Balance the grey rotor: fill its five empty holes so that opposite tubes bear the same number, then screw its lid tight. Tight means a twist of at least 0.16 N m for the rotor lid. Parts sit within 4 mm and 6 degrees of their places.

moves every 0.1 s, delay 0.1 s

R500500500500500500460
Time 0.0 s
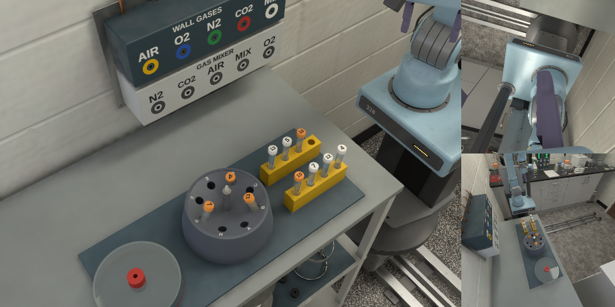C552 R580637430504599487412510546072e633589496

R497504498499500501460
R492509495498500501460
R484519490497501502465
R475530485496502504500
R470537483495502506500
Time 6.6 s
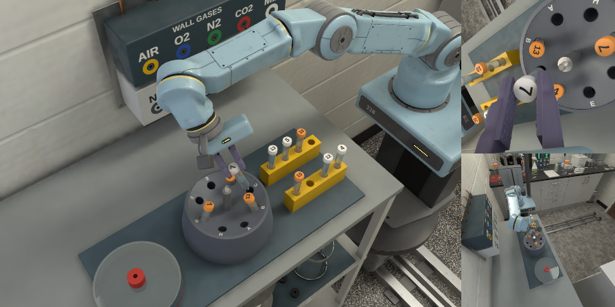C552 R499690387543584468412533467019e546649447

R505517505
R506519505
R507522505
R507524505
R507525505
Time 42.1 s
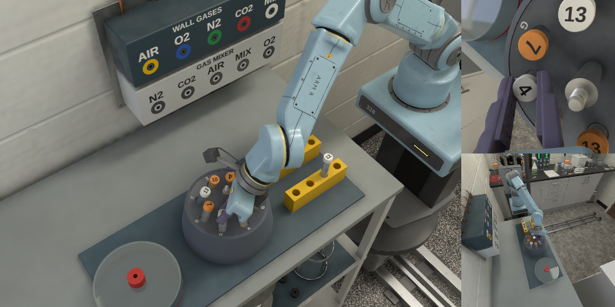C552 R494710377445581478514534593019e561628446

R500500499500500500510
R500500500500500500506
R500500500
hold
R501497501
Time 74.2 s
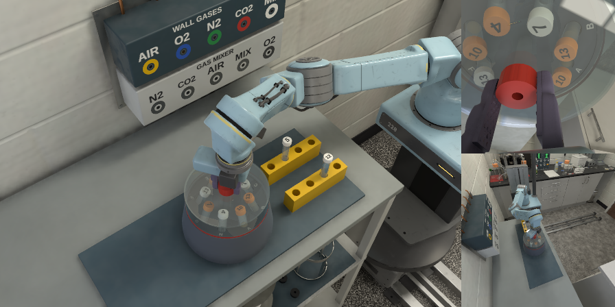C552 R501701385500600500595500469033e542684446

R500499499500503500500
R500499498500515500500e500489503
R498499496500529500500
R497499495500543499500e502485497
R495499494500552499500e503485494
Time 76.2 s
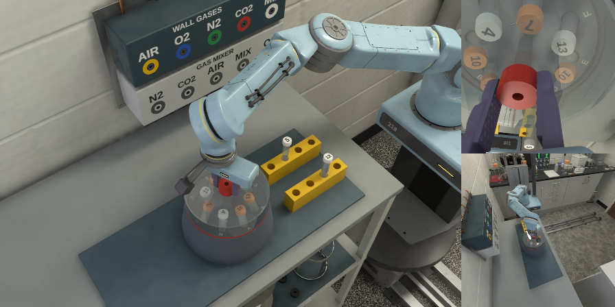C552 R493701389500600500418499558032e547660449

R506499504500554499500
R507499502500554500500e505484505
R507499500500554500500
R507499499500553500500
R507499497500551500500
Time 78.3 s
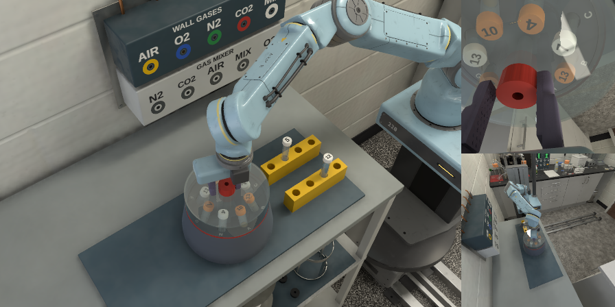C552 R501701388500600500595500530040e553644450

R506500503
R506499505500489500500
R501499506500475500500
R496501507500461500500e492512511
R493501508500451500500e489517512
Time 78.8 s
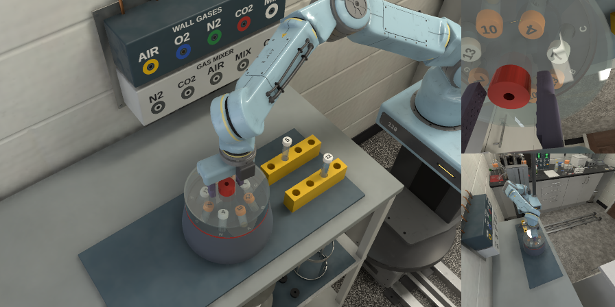C552 R502701390500600500585500552051e552643453

R491500508500446500500e489519510
R490500506500446500500e490520506
R489501503500446500500e491522502
R488501501500447500500e493521497
R489501499500448500500e494520493
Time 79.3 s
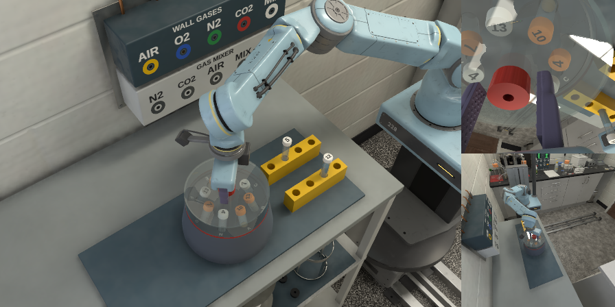C552 R497701392500600500502500600051e547654457

R490500496500448500500e496520489
R491500494500447500500e497519486
R492501493500449500500e499517484
R493501492500450500500e500516481
R495501491500450501500e500513482
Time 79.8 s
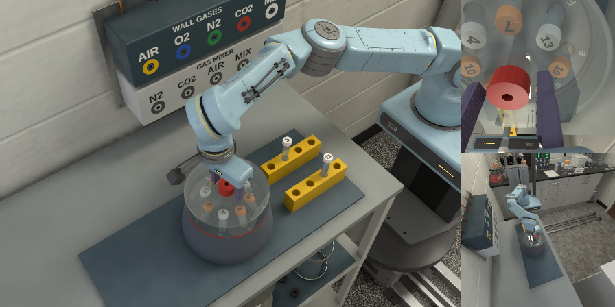C552 R492701390500600500418500558051e545664451

R497500489500450501500e502511482
R499500489500450500500e504510482
R501501488500448500500e503509482
R503501489500446500500e504508487
R505500490500444500500e503508489
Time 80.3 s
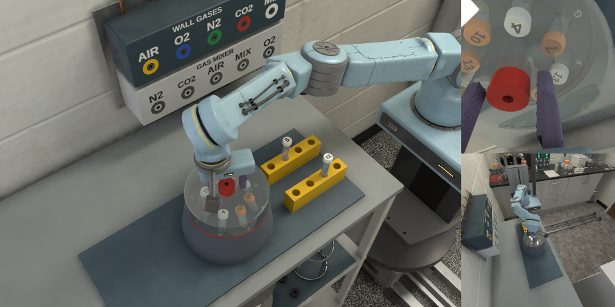C552 R491701384500600500406500467051e546670441

R508500490500443500500e501509493
R510500492500443501500e498510500
R511500495499442501500e496511504
R512500498500442500500e496514504
R512500500500443500500
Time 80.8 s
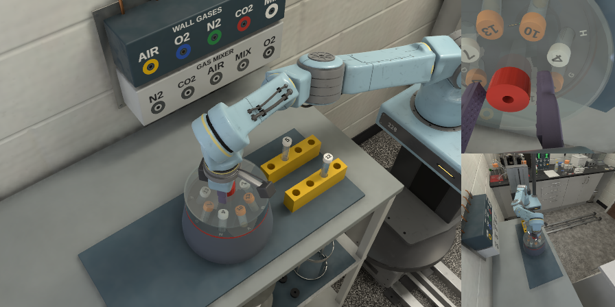C552 R496701380500600500484500401051e546675439

R512500502500442500500
R511500505500443500500e496516508
R510500506499443500500
R508501508499446500500
R505500509500456500500
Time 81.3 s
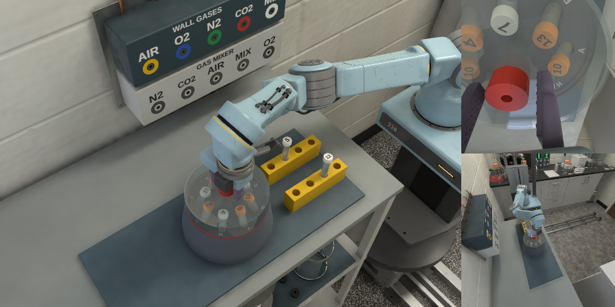C552 R502701382500600500580500439051e543684443

R503500506500468500500e497499508
R502500502500484500500e499497507
hold
R500500500
hold
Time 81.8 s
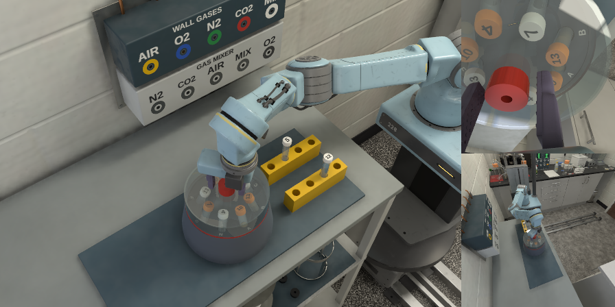C552 R503701384500600500597500474051e542684447

hold
R498500500
R496500501
R495499502e500496500
R496499502500500500460e500495502
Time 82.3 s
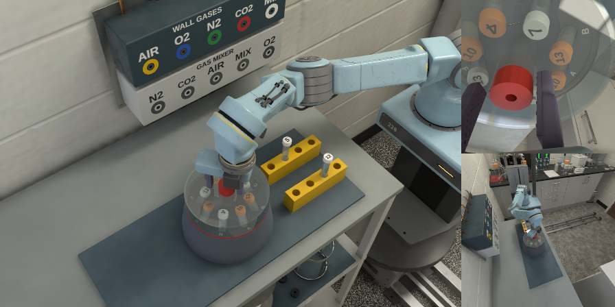C552 R502701385500600500596500474051e542684447

R498499501500500500460
R499500500500500500460
R500500500500500500460
R500500500500500500467
hold
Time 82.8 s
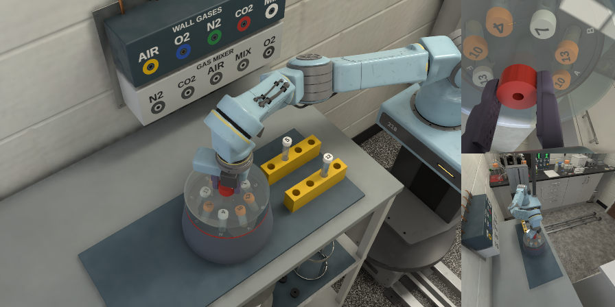C552 R501701385500600500596500474033e542683447

R500500500500502500500
R500500498500514500500
R499500496500529500500
R497500495500543500500
R495500495500554500500
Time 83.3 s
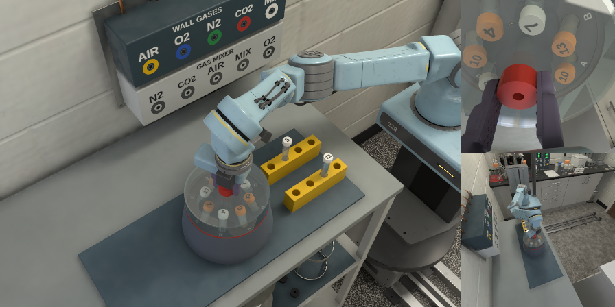C552 R500701384500600500585500447032e542681447

R493500495500558500500e503482494
R492500497500557499500e504485493
R492500499500558499500e504486495
R492500500500557500500e503487495
R492500502501558500500e504487495
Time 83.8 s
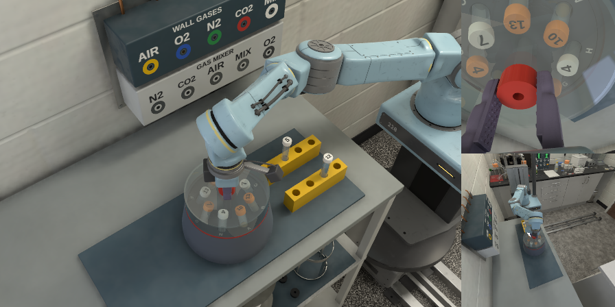C552 R497701382500600500494500400032e544672445

R492500504501558500500e504488498
R493500506501557499500
R494500507501557499500
R496500508500556499500
R497500509500555499500
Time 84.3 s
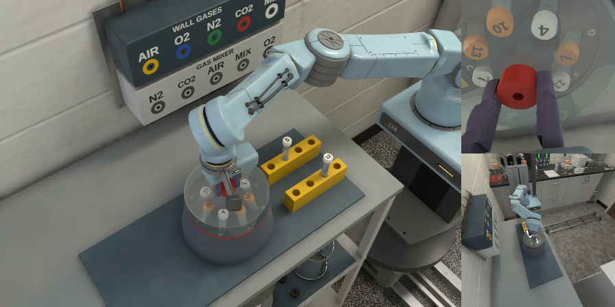C552 R493701384500600500409500458032e546665444

R499500509500554499500e500490508
R501500509501554499500e501490509
R502500509501554499500e503487510
R504500508500554499500e503484509
R505500507500554499500e504483509
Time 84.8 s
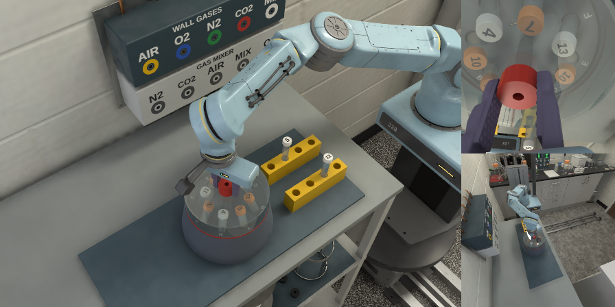C552 R493701388499600500418499557032e547659449

R506500506500554499500e505482507
R507500504500554499500e506482505
R508500503500555499500e507482503
R508500501500552499500
R507500499500551499500
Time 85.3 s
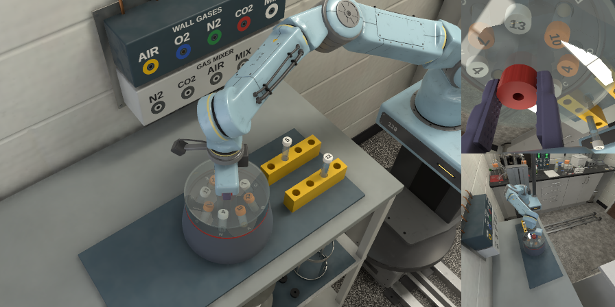C552 R497702390500600500505500600032e550649452

R507500498500549499500e505491499
R506501497500547500500e502497501
R505501496500548499500e501499499
R504501495500545499500e502499498
R504501494499541500500e501498498
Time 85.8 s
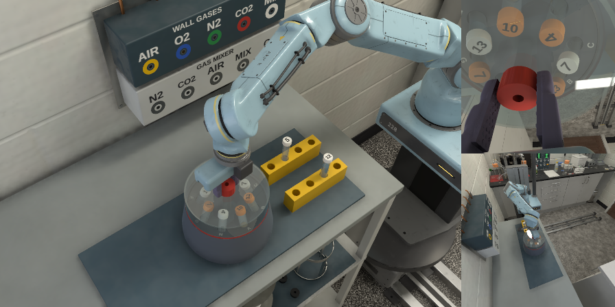C552 R500702389500600500581500559033e552645451

R502501495500527500500e501500498
Re500501499
R500501499500504500500
hold
R500501499500502500510
R500501499500502500507
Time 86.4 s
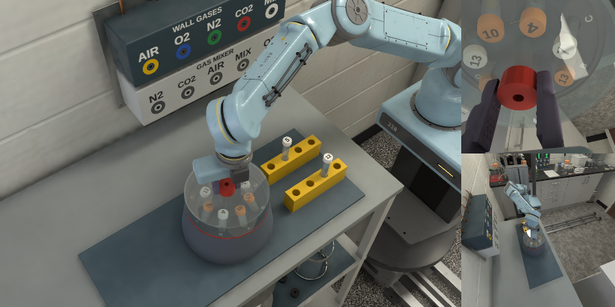C552 R501702388500600500595500532033e553644450

hold
R500500500
R500500500500500500512
R502497501
R505492502500499500500
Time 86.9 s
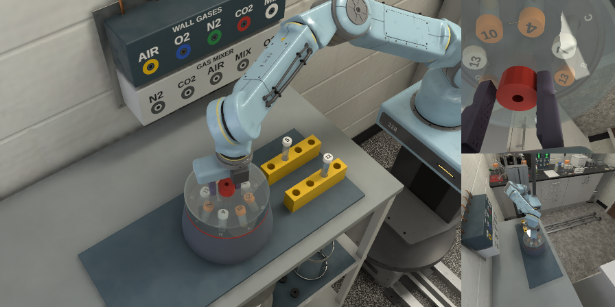C552 R501702388500600500595500530042e553644450

R505481501499497501500
R503470499497495501500
R503463496494494502500
R504460492491493503500
R507460488489493504500e503490512
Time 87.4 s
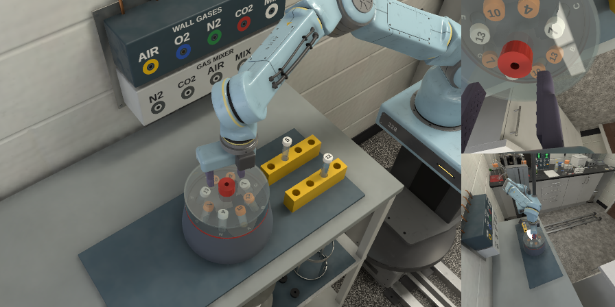C552 R503690388498600495593503536052e555639453

R507463486488494504500
R506471488489495503500
R505480491492496502500
R502490495
hold
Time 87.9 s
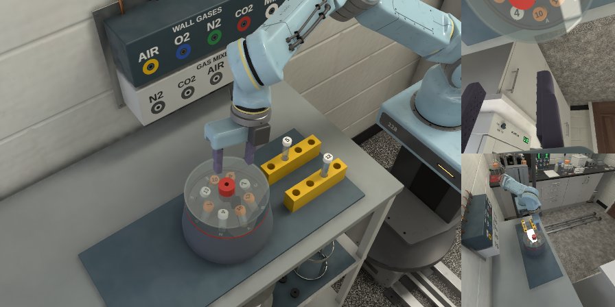C552 R506673381494597476588517544052e557634459

hold
hold
R500500500
hold
hold
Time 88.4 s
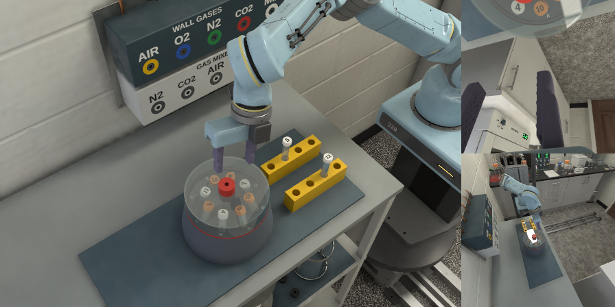C552 R506672381494597475588517545052e557634458

hold
hold
hold
hold
hold
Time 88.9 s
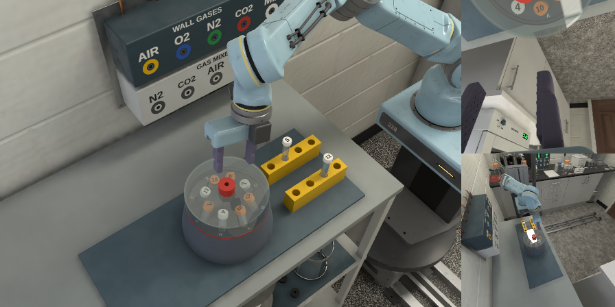C552 R506672381494597475588517545052e557634458

done
